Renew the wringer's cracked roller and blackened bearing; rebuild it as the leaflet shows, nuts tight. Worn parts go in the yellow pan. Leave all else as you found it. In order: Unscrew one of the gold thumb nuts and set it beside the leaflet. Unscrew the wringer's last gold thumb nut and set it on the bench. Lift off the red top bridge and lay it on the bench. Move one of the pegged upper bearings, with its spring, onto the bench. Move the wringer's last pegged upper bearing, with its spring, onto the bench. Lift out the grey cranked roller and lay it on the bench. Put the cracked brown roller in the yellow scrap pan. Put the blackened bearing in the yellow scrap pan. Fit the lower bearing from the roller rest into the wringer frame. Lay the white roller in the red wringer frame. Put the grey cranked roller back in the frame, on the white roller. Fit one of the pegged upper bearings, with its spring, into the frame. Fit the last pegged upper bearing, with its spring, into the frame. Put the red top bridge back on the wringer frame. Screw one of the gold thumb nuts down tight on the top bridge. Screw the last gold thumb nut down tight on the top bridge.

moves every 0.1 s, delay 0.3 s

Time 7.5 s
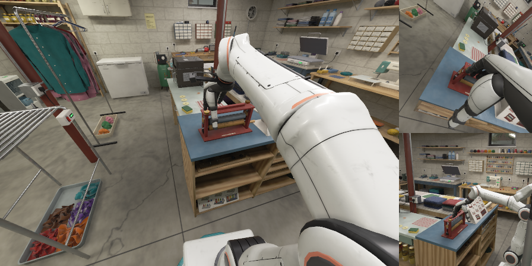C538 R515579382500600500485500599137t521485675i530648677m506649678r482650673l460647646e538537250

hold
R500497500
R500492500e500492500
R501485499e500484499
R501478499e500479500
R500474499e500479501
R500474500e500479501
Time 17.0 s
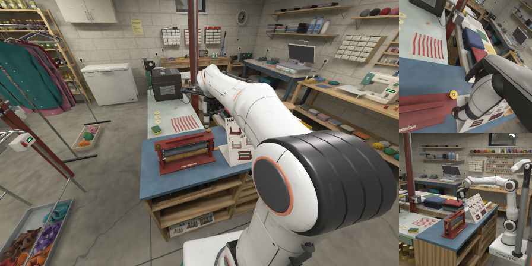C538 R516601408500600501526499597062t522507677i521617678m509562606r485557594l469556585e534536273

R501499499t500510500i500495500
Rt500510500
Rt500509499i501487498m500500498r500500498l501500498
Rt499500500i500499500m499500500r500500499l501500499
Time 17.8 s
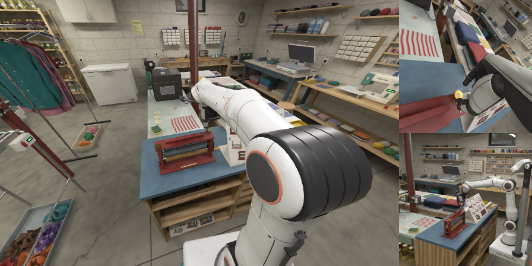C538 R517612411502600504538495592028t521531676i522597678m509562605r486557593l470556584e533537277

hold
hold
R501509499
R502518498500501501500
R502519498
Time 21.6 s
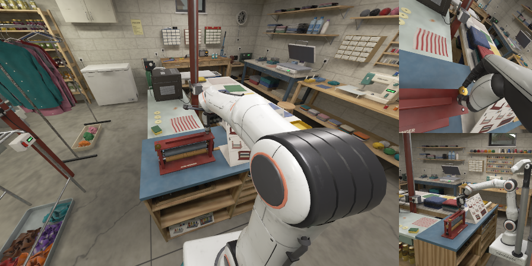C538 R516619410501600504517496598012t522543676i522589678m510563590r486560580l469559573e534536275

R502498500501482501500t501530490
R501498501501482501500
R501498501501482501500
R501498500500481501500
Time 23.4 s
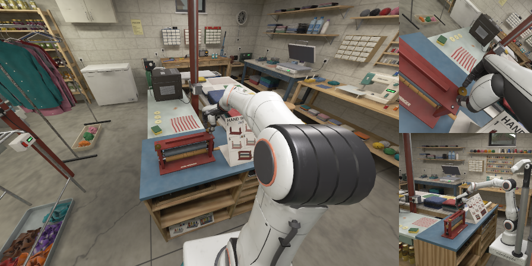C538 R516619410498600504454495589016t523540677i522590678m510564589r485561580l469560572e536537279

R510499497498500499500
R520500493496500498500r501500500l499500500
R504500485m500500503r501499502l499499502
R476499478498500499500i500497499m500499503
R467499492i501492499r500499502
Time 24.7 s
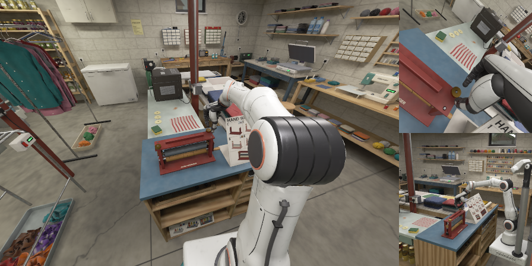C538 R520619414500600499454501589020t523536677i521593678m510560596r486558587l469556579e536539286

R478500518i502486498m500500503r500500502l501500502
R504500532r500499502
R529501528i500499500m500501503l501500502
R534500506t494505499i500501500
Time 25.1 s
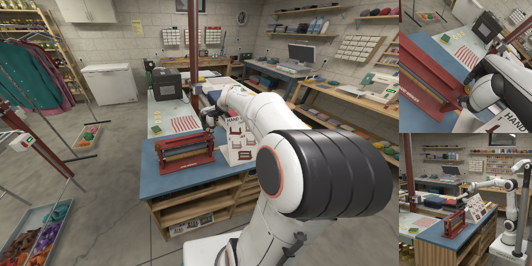C538 R513619406500600501455499589018t521540676i521597679m509560600r486558591l469556582e536537277

R522499481t493513498m500501502
R496498466t499504500m500501502r500500501
R472497469m500501502
R467500492t501499500
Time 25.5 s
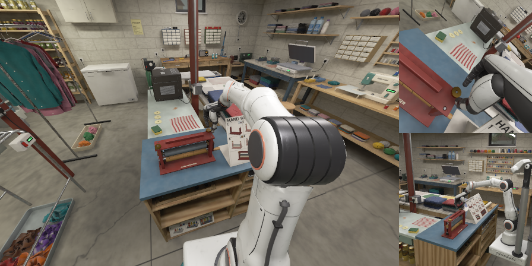C538 R520619414500600499454501589020t522536677i522594678m509560603r486557593l470556584e536539286

R479501518i502486498
R505500532i500495499
R528500529i500499500
R534499506t495505499i499501500
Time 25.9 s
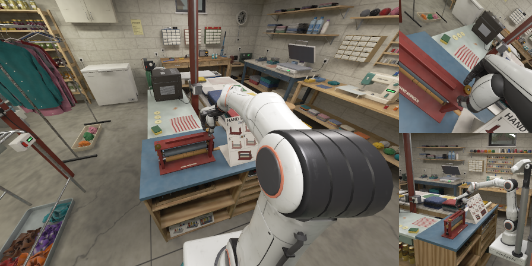C538 R513619406500600501455499589018t521540677i521597678m509561605r486557594l470556584e536537277

R523498481t493513498
R495498467t499504499
R472498469t500501500
R466500491t501499500i501494499
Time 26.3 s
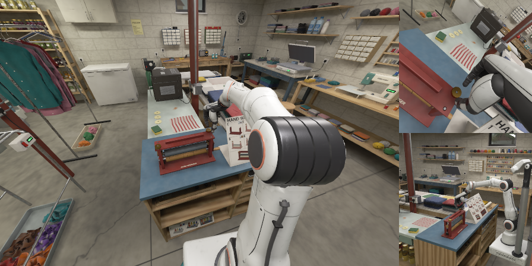C538 R520619414500600499454501589021t522536677i522593678m509561605r486557594l470556584e536539286

R478500517i502487499
R505500532
R529500529i500499500
R534499506t494504500
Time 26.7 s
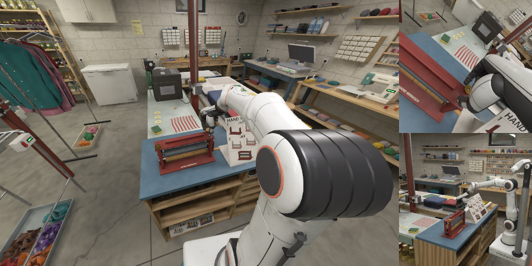C538 R513619405500600501455499589019t521540676i521597678m509561605r486557594l470556584e536537277

R524501481t491513499i500501500
R496500467t498505500
R472498469t500501500
R466499492t501499500
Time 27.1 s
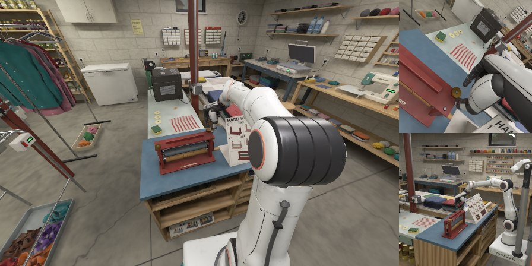C538 R520619414500600499454501589021t522535677i522593678m509561605r486557594l470556584e536539286

R478500517i502486498
R505500532i500495499
R529500529i499499500
R534499514i500501500
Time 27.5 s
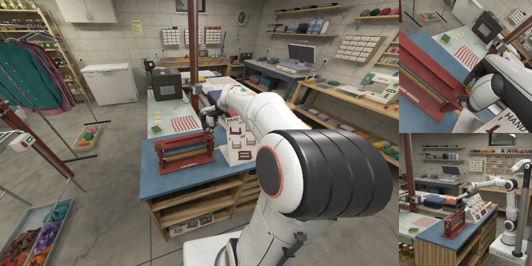C538 R513619406500600501455499589019t521540677i521597679m509561605r486557594l470556584e536537277

R523498498t493513498i500501500
R500499485t498505499
R483498483t500501500
R483499488t501499500
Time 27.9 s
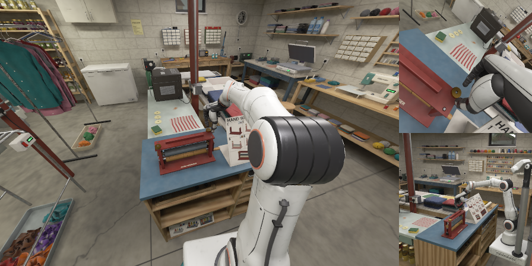C538 R520619416500600499454501589021t522536677i521593678m509561605r486557594l470556584e536539287

R493499495
hold
hold
R513500496
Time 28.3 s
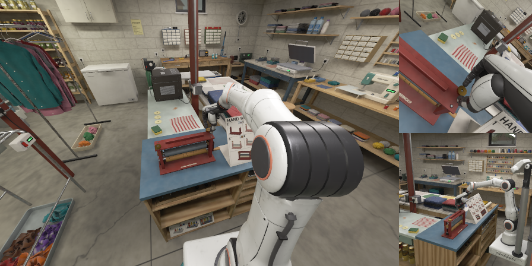C538 R516619410500600500454500589017t521540677i522594678m509561605r486557594l470556584e536537282

R521500492
R500499483
R474499479
R468499497i501490499
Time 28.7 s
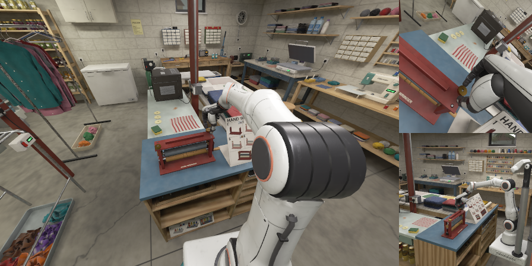C538 R518619409500600500454500589018t521539677i522595678m509561605r486557594l470556584e536537281

R483500522i501486498
R510500533i500496499
R531500525i500501500
R532499501
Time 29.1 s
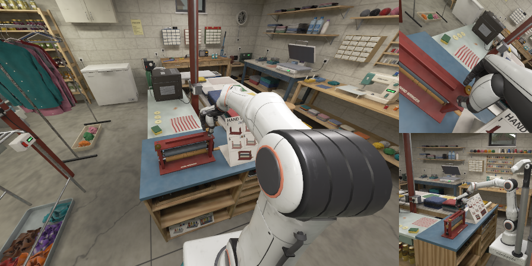C538 R512619406500600500454500589019t521539677i521596678m509561605r486557594l470556584e536537278

R518499477t495511498
R490498466t499503499
R470498473
R467500497t501499501i502491499
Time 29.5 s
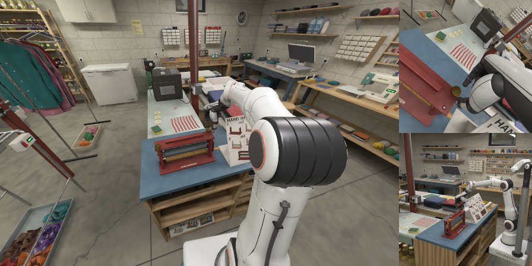C538 R520619414500600499454501589020t522537677i521593678m509561605r486557594l470556584e536538285

R483500521t501499501i502487498
R510500532i500496499
R531500526i499500500
R532498502
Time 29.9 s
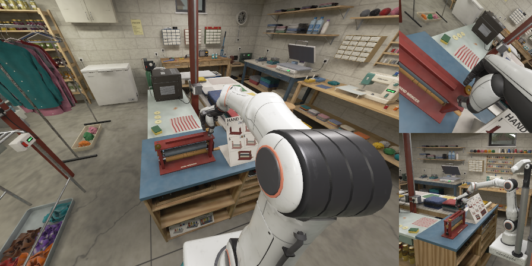C538 R513619405499600500454499589020t521540676i521600679m509561605r486557594l470556584e535537277

R518499477t495511497i500501500
R491499466t499503499
R470498473
R467500497t501499501i502491499
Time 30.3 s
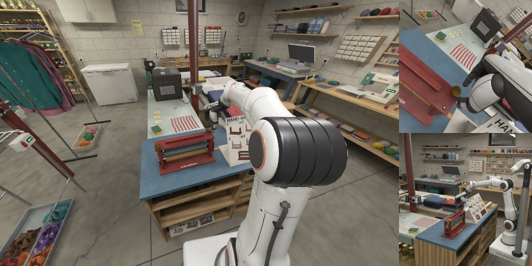C538 R520619414500600499454501589020t522537677i521594678m509561605r486557594l470556584e536538285

R483500522i502487498
R510500533i500496499
R531500525i499500500
R532499501t494507498
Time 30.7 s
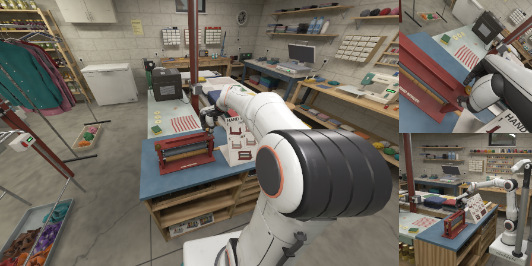C538 R512619406500600501455499589018t521540677i522596678m509561605r486557594l470556584e536537277

R518499477t494511497
R491498467t499503499
R470498474t500499500
R467500497t501499501i502491499
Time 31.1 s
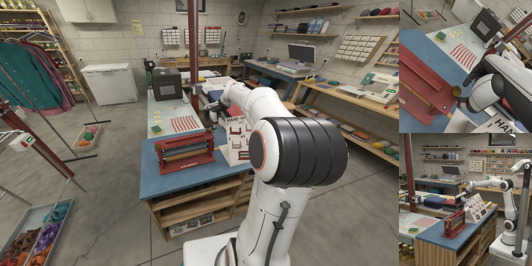C538 R520619413500600499454501589019t522537677i521594678m509561605r486557594l470556584e536538285

R483500522i502487498
R510500533i500496499
R531500525i499500500
R533499502i500501500
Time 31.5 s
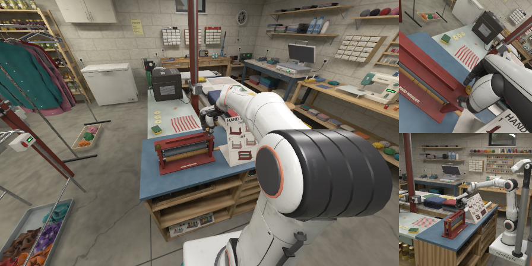C538 R512619406500600501455499589019t521539676i521596678m509561605r486557594l470556584e536537277

R518499477t495511498
R491498466t499503499
R470498473
R467501497t501499500
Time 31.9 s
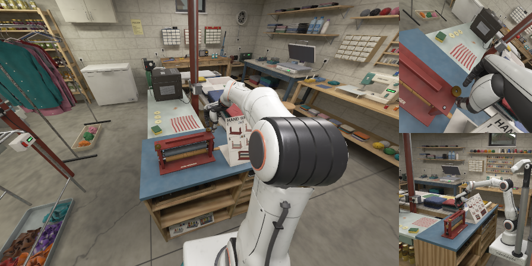C538 R520619414500600499454501589019t522537677i521593678m509561605r486557594l470556584e536538285

R484500522i502487498
R510499533i500497500
R531500526
R532499502t494506499i499501500
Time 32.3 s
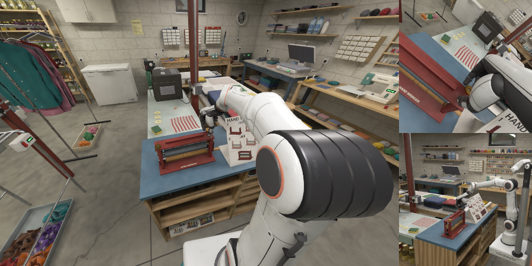C538 R512619406500600501455499589018t521540676i522596678m509561605r486557594l470556584e536537277

R518499477t494511498
R491498466t499503499
R470498472t501500500
R467501488i502491499
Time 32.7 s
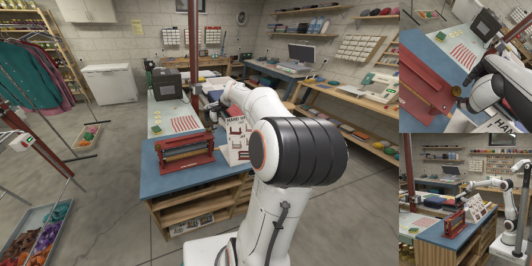C538 R520619413500600499454501589020t522537677i522593678m509561605r486557594l470556584e536538285

R482500504i502486498
R504499516i500496499
R519500517i499500500
R516499510i500501501
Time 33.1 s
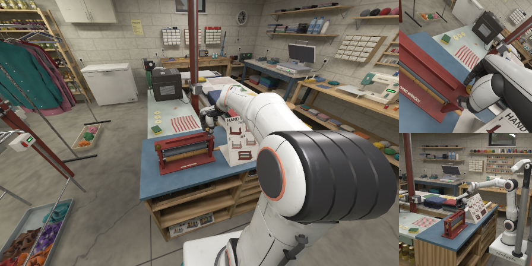C538 R512619404500600501454500589019t521539676i521597678m509561605r486557594l470556584e536536275

R506499503
hold
R500499499
hold
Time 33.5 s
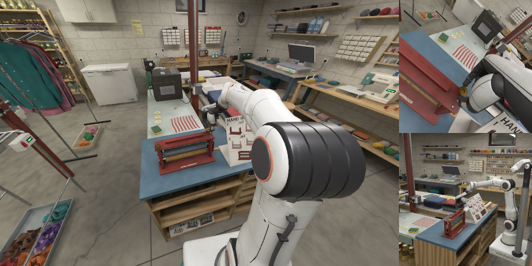C538 R516619410500600499454500589018t521539677i521594678m509561605r486557594l470556584e536538281

hold
R513499496
R520499492
R500499483
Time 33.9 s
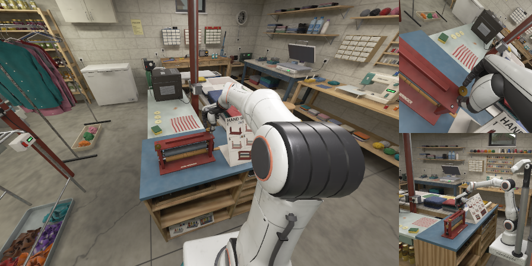C538 R516619410500600500454500589018t521539676i522594678m509561605r486557594l470556584e536537282

R474500479
R468500497i501491498
R483500521i501487497
R510500532i500497499
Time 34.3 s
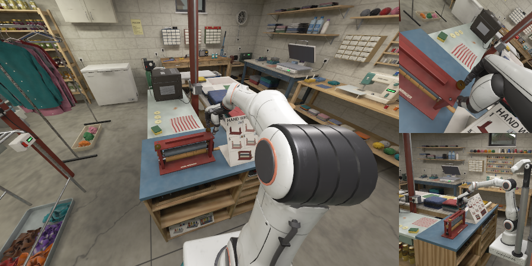C538 R519619407500600501454499589022t521539676i520602680m509561605r486557594l470556584e536537278

R531500525i500500501
R532499501t495507499i500501501
R518499477t495511498
R490498466t499503500
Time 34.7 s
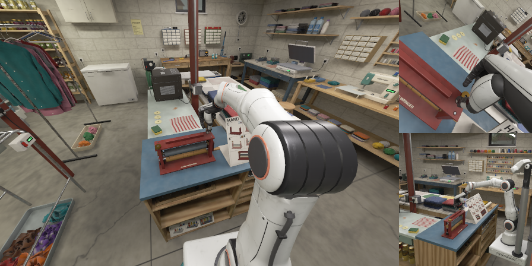C538 R513619412500600499454501589023t526533678i522592677m509561605r486557594l470556584e536538284

R470498473
R468501497t501499500
R483500522i502487498
R510500533i500497499
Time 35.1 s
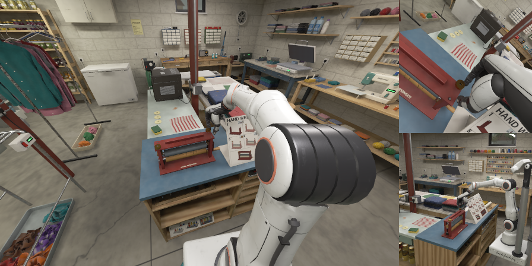C538 R520618407500600501454499589021t520540676i520602679m509561605r486557594l470556584e536537278

R531500525
R532499501t494507499i499501500
R518499477t495511498
R491498466t499503499
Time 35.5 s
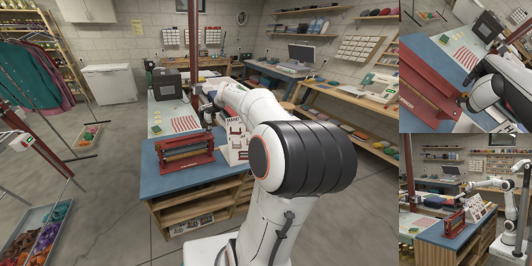C538 R513619412500600499454501589024t527532678i522593678m509561605r486557594l470556584e536538285

R470498473t501500500
R467500497
R482500521i502487498
R510500532i501496499
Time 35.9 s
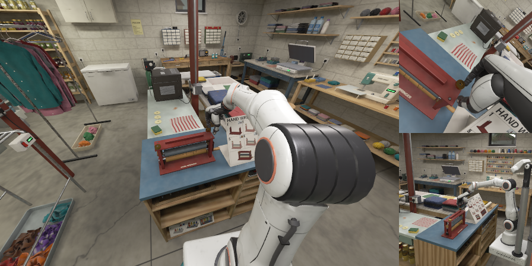C538 R520618407500600501454499589021t520540676i520602679m509561605r486557594l470556584e536537278

R531500525i500499500
R533499502t494506499i499501500
R519499478t494511498
R491499466t499503499
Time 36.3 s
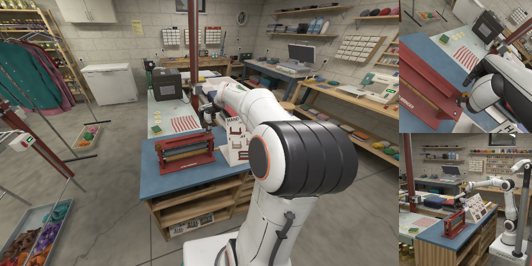C538 R513619412500600499454501589023t527533677i522593678m509561605r486557594l470556584e536538284

R470498472
R467500497t501499500i502492499
R483500522t501499501i502487499
R510500533i500496500
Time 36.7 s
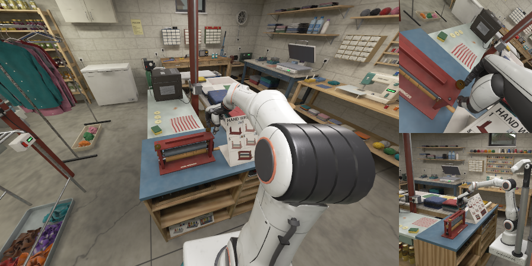C538 R520618407499600501454499589021t520540676i520602679m509561605r486557594l470556584e536537278

R531500526i499500500
R533499501t494506499
R518499477t496511498i500501500
R491499466t499503499
